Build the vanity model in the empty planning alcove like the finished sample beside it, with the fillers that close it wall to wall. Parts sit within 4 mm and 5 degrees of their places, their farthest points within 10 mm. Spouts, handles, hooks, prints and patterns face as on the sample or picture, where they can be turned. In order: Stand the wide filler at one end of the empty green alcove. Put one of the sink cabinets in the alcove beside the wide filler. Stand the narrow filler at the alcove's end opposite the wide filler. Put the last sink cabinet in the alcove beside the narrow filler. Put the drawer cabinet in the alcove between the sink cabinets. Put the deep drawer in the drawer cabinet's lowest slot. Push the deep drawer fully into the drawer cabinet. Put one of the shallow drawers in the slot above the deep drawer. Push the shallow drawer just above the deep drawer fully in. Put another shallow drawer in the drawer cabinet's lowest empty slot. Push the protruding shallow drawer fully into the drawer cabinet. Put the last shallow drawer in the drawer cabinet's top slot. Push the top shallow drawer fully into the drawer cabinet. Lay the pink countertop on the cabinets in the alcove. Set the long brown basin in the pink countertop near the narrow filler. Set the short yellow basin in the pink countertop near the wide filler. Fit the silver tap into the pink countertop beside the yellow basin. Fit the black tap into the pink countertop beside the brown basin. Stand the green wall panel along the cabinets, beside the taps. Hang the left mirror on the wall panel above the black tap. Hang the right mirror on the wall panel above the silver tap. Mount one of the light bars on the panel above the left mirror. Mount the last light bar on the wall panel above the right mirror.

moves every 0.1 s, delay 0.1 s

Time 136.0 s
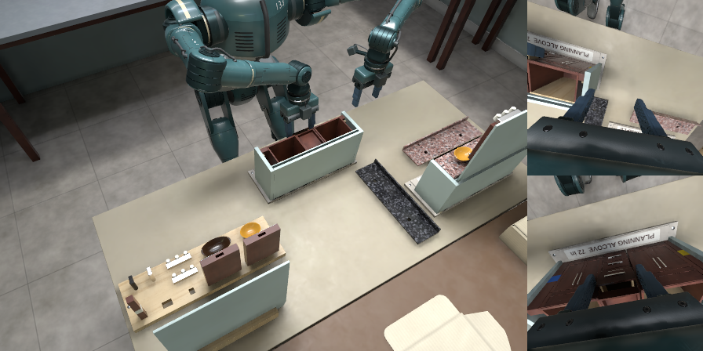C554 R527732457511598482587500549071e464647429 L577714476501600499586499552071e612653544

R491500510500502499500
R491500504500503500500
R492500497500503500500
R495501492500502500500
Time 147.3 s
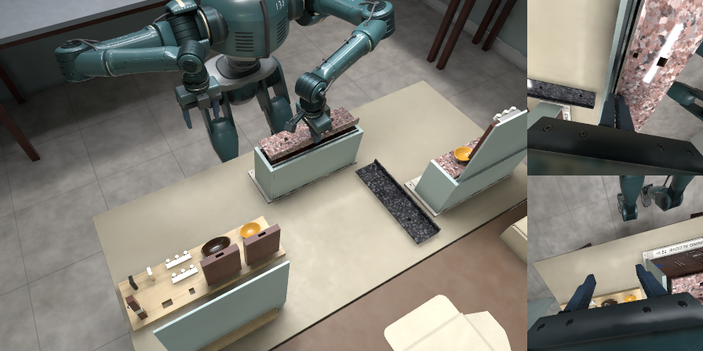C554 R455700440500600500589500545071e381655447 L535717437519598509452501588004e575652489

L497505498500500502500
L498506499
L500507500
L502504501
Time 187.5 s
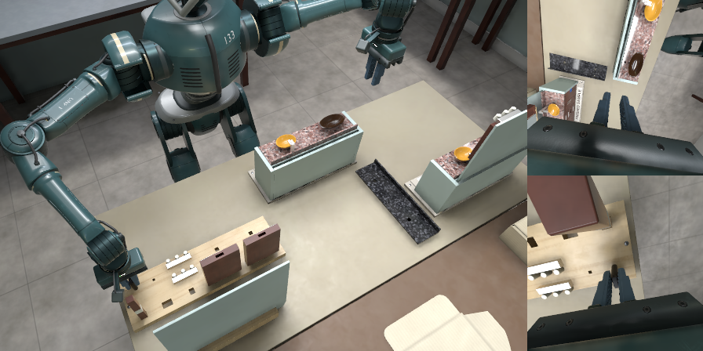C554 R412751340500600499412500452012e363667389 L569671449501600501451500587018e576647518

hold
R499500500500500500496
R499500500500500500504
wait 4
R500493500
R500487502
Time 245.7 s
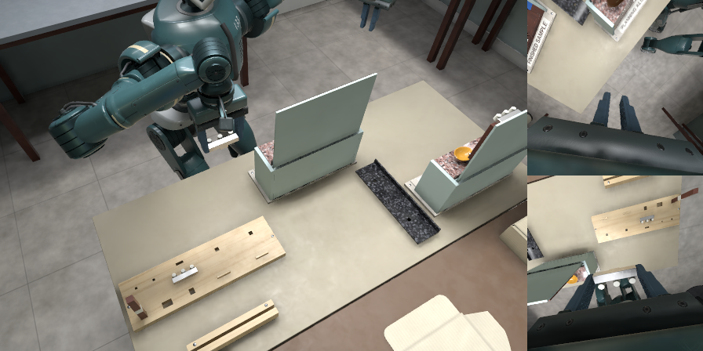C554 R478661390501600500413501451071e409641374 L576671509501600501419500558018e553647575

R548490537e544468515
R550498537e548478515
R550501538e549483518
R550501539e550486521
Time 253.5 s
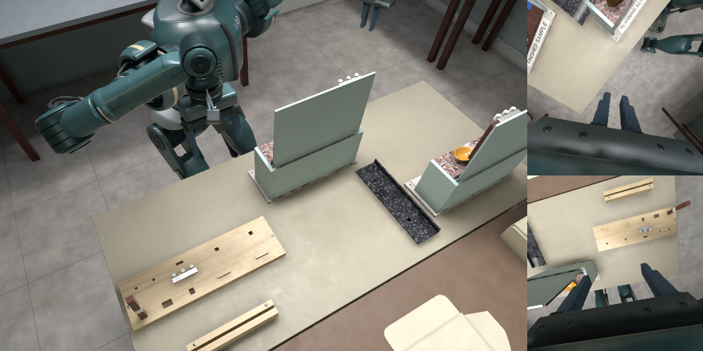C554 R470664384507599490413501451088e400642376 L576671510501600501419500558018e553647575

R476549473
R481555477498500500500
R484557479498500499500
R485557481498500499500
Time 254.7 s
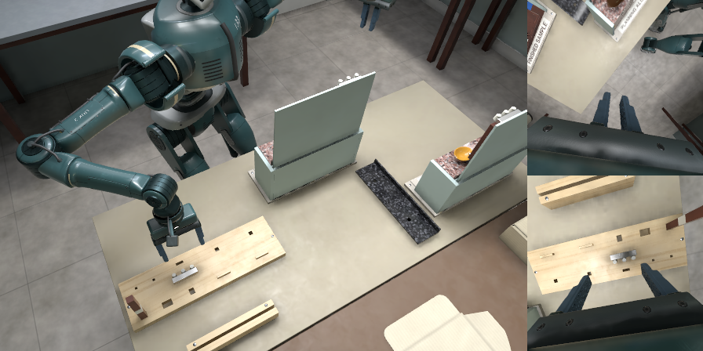C554 R446734354511598481412500452088e369676388 L576671510501600501419500558018e553647575

R494525491
R498512496
R499504498
hold
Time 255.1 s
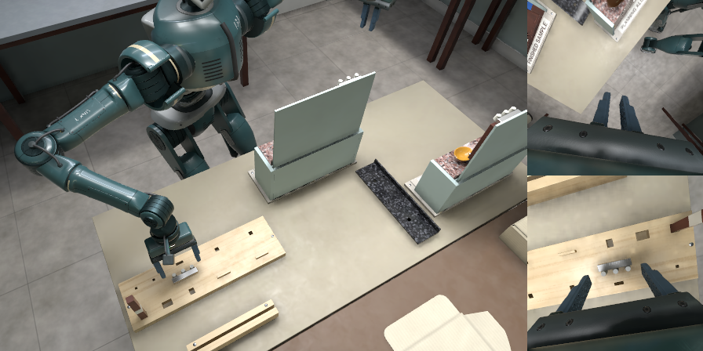C554 R443747350512597479413500452088e369674388 L576671510501600501419500558018e553647575

hold
hold
R502506499499500499500
R503512497
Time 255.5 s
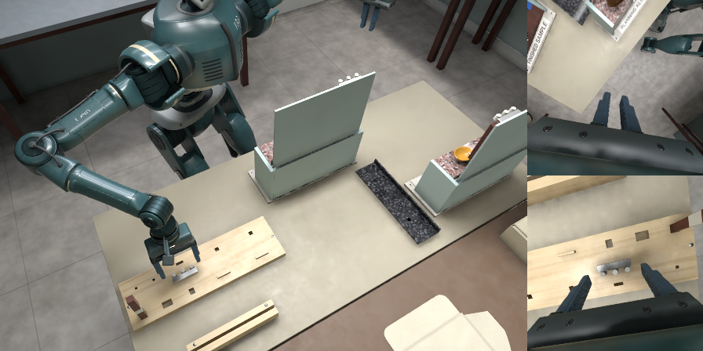C554 R443747349512597479412500452088e369674388 L576671510501600501419500558018e553647575

R502516497
R502516497
R501515498
R501513499
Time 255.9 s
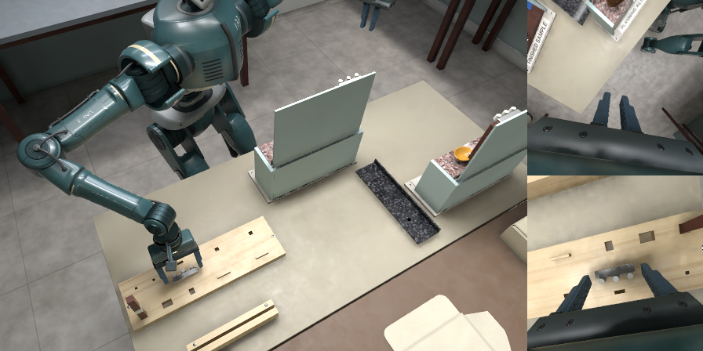C554 R444754348512597478412500452088e372673386 L576671510501600501419500558018e553647575

R501508500
R500503500500500500479
hold
R500499500
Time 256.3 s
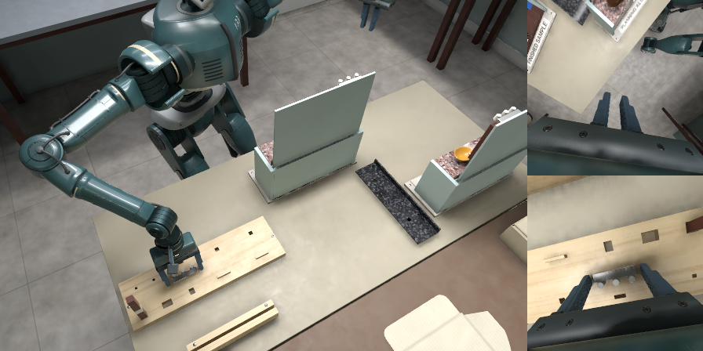C554 R444757348512597478412500452081e374672384 L576671510501600501419500558018e553647575

hold
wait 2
R500499500500500500494
R500493500e498497501
R501484501
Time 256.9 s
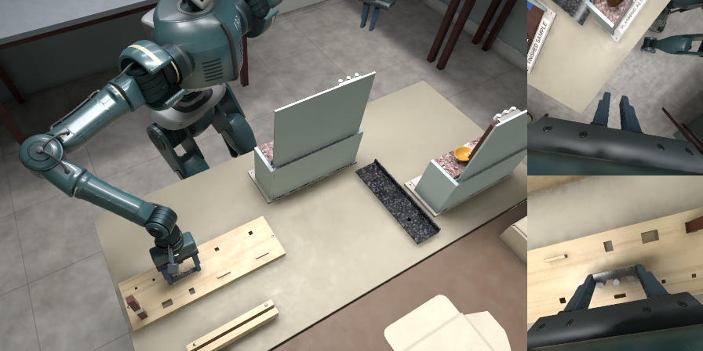C554 R444756348513597478412500452071e373673384 L576671510501600501419500558018e553647575

R504474505
R508465508
R511454511
R512446514
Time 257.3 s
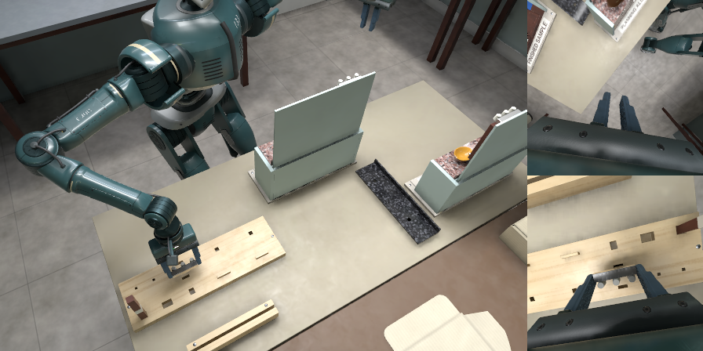C554 R446746350513597478412500452071e371672386 L576671510501600501419500558018e553647576

R513442515
R514442515
R515442515
R514442515
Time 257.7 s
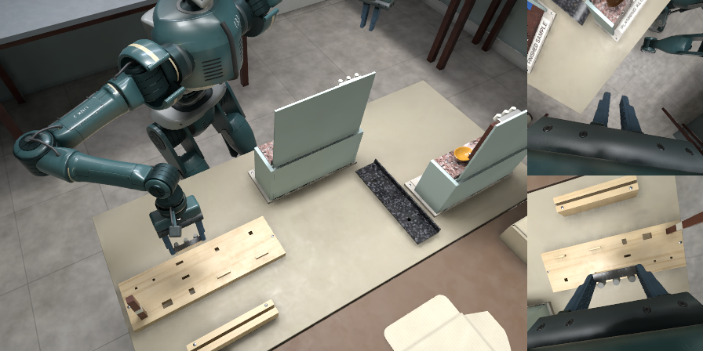C554 R451721356513597478413500452071e372671386 L576671510501600501419500558018e553647576

R514441515
R514441515
R515442515
R515443515
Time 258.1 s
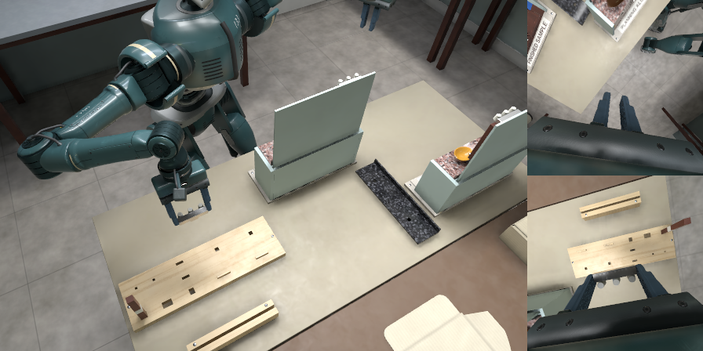C554 R457696363513597478412501452071e379666380 L576671510501600501419500558018e553646576

R515443516
R517444518
R522450524
R529459531e535461498
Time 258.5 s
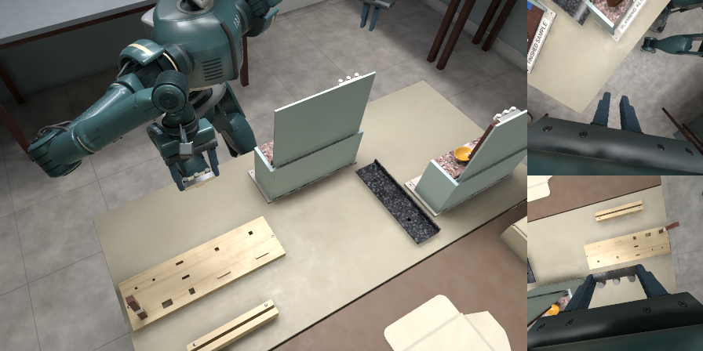C554 R464671371513597478413501452071e393655374 L576671510501600501419500558018e553646576

R535472538e531454506
R539482542e529451513
R541492544e532455515
R542499544e537464514
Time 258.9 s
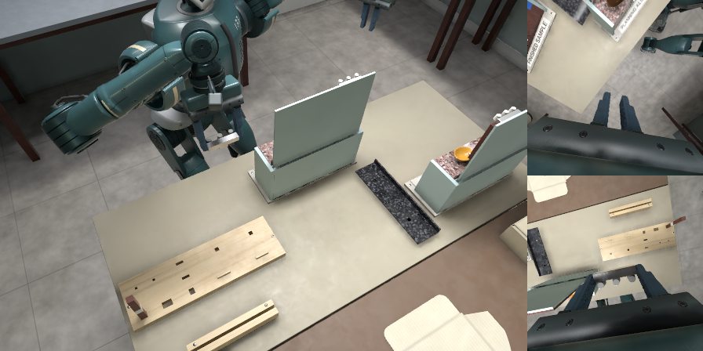C554 R478657387512597478413500451071e407636377 L576671510501600501419500558018e553647575

R543501545e543472514
R543501545e547476516
R543501546e548479519
R543502546e548482523
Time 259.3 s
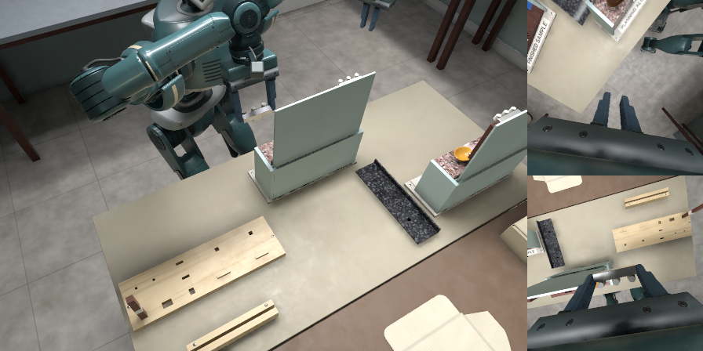C554 R496656406512597478412500452071e426622384 L576671510501600501419500558018e553647575

R543503546e548485526
R541506543e545490527
R530514530
R518522515
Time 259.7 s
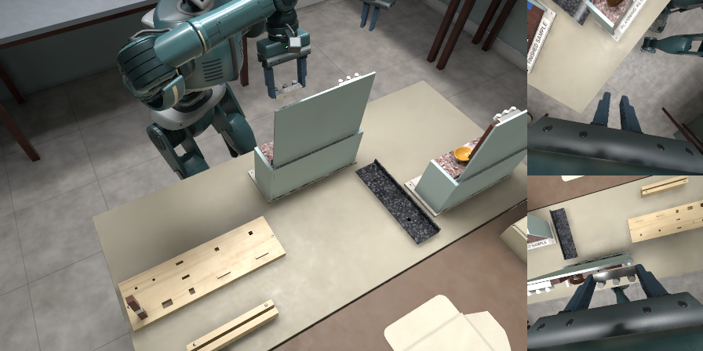C554 R514657426512597478413500452071e446615396 L576671510501600501419500558018e553647575

R509524503
R504520498
R501512498
R500504499
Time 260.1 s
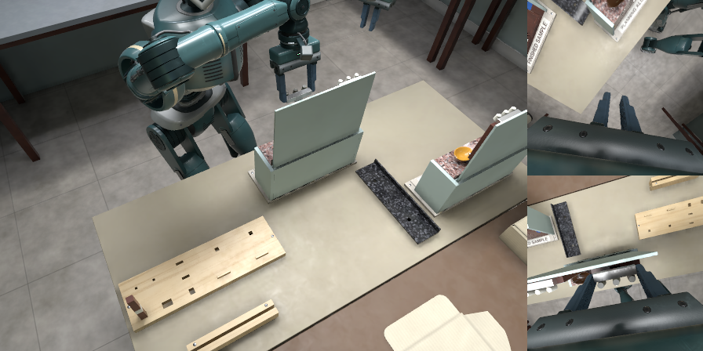C554 R519667430513597479413501451071e452618396 L576671509501600501419500558018e553647575

hold
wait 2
R500501499
R500504499501500500500
R501506499
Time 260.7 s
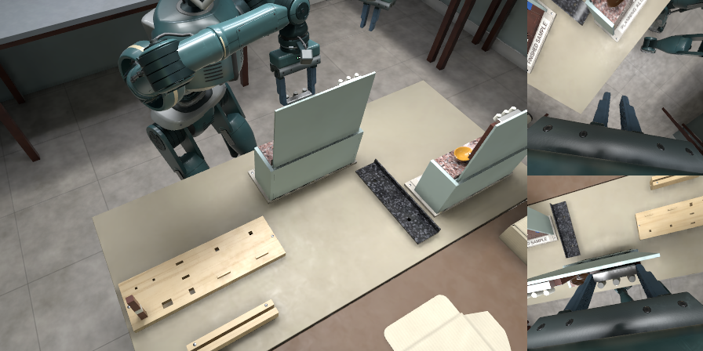C554 R519668429513597479413501451071e452618396 L576671510501600501419500558018e553647575

R501505499
R500505500
R499505500
R500505500
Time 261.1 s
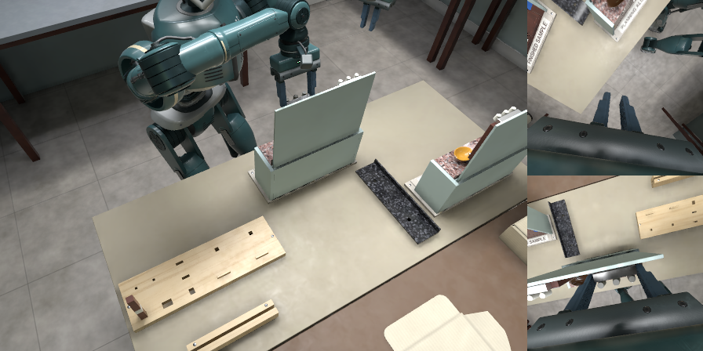C554 R519671429513597480413501451071e453619395 L576671510501600501419500558018e553647575

R500505500
R500504500
R500502500
hold
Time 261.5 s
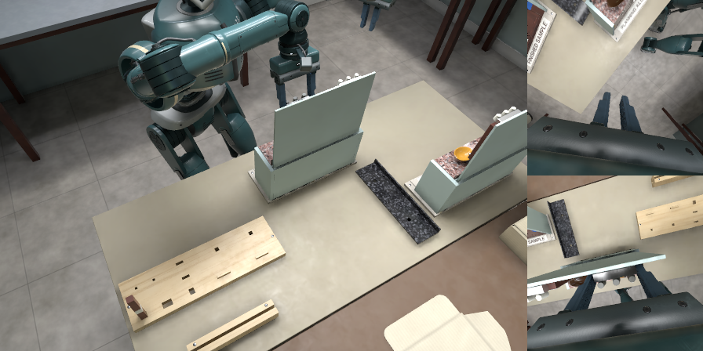C554 R519672429513597479413501451071e453620395 L576671510501600501419500558018e553647575

hold
R500500500500500500500
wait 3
R500500500500500500511
hold
hold
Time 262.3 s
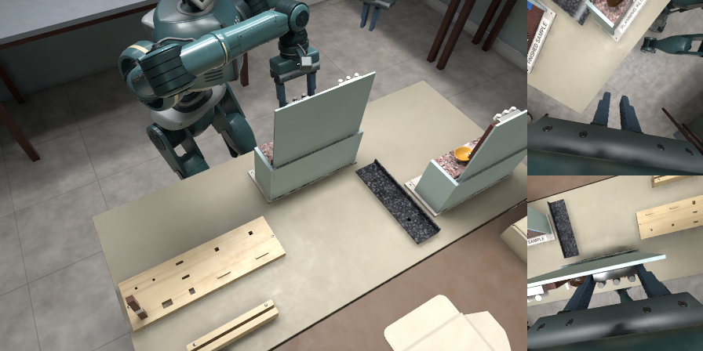C554 R519672429513597479413501451077e453620395 L576671510501600501419500558018e553647575

hold
R500497500
R500491500
R499484503
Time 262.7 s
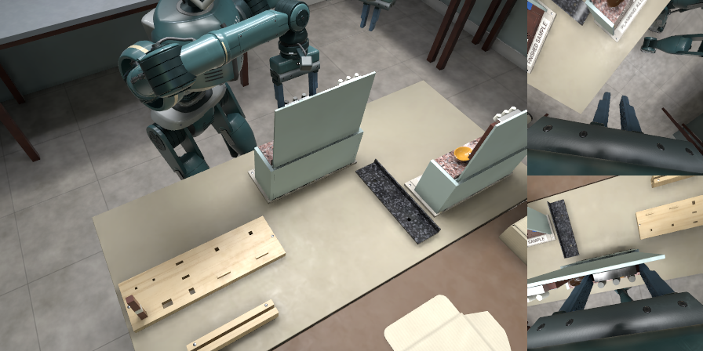C554 R519671429513597479413501451082e453620395 L576671510501600501419500558018e553647575

R495478509
R490475518500500500528
R485474528
R481474535e496482519
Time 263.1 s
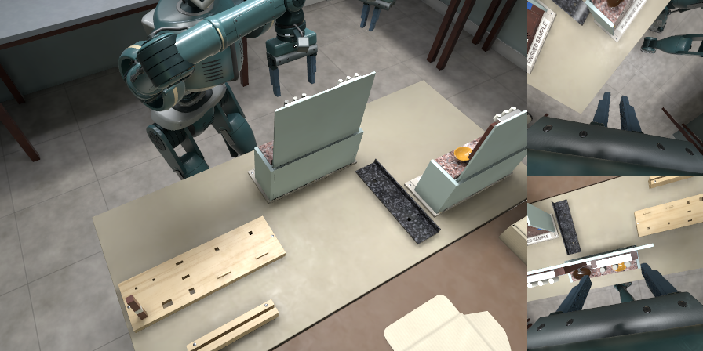C554 R516661435513597479413501451093e452616398 L576671510501600501419500558018e553647575

R481476536e495481520
R483480531
R488486522
R493491513
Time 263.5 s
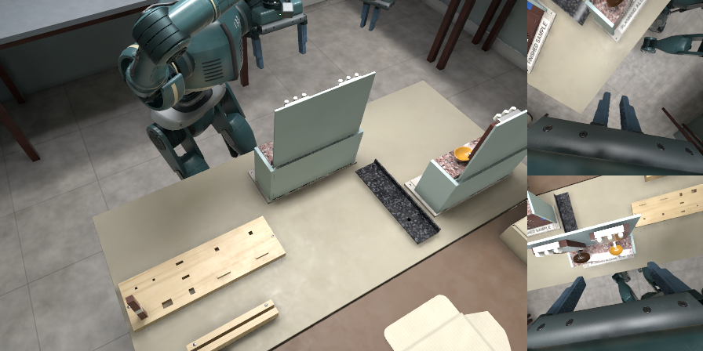C554 R508652449513597479413501451110e450609406 L576671510501600501419500558018e553647575

R497496506
hold
R500500500
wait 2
L500500500500500500540
L500500500500500500540
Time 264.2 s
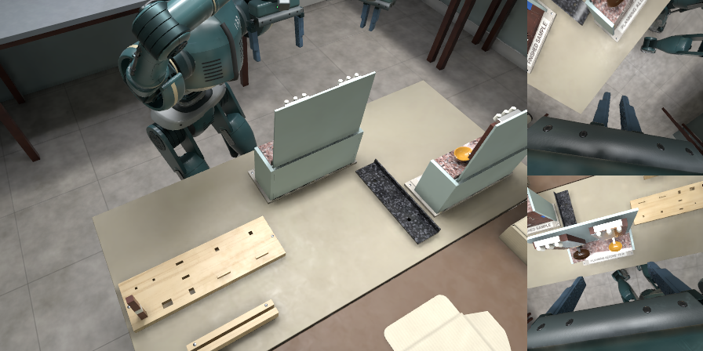C554 R507650451513597479413501451110e450608408 L576671510501600501419500558018e553647575

L500500500500500500540
L500500500500500500540
L500500500500500500540
L500500500500500500540
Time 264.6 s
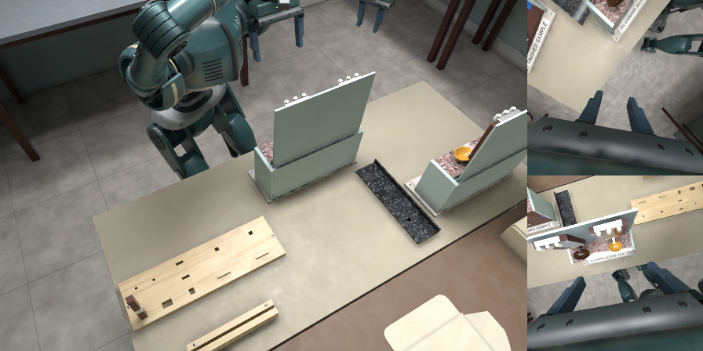C554 R507650451513597479413501451110e450608408 L576671510501600501419500558048e553647575

L500500500500500500540
L500500500500500500540
L500500500500500500535
hold
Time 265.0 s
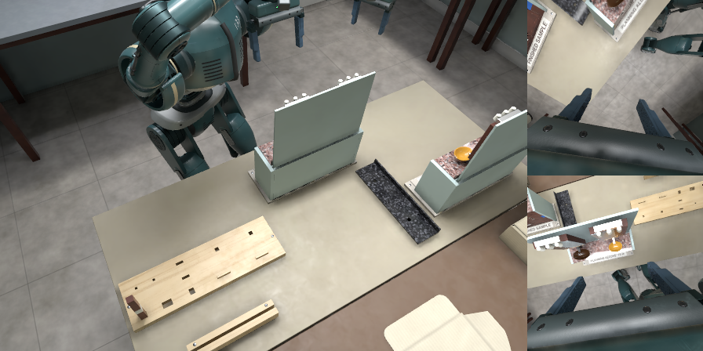C554 R507650451513597479413501451110e450608408 L576671510501600501419500558084e553647575

hold
hold
hold
hold
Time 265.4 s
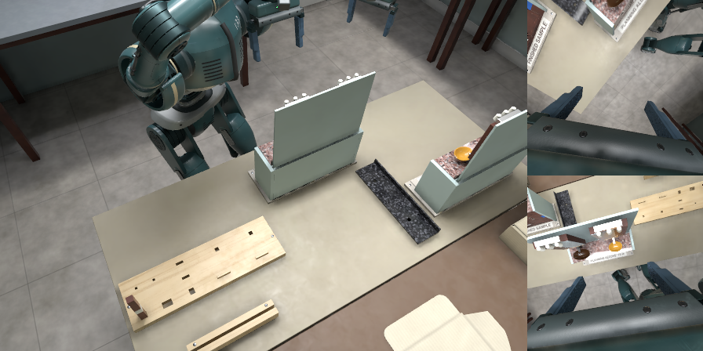C554 R507650451513597479413501451110e450608408 L576671510501600501419500558110e553647575

hold
hold
hold
hold
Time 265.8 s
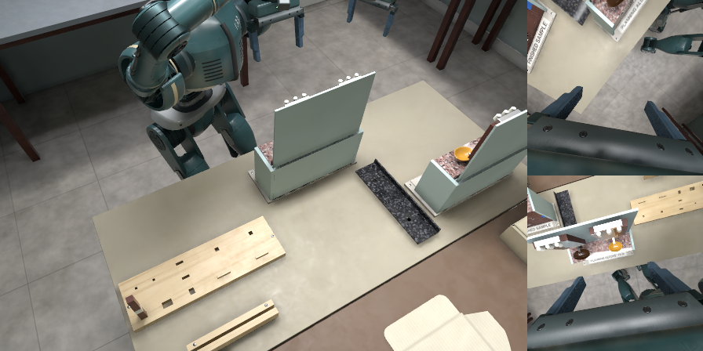C554 R507650451513597479413501451110e450608408 L576671510501600501419500558110e553647575

hold
hold
hold
hold
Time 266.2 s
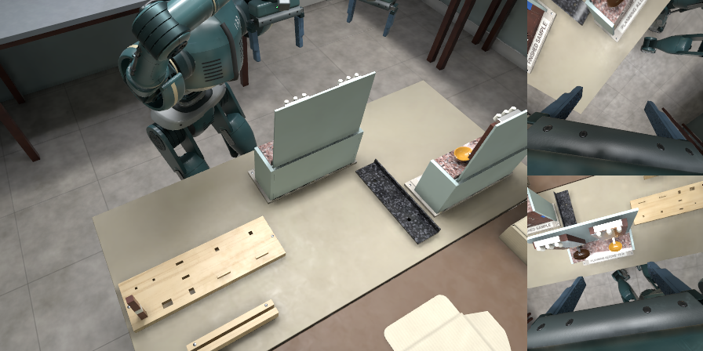C554 R507650451513597479413501451110e450608408 L576671510501600501419500558110e553647575

done
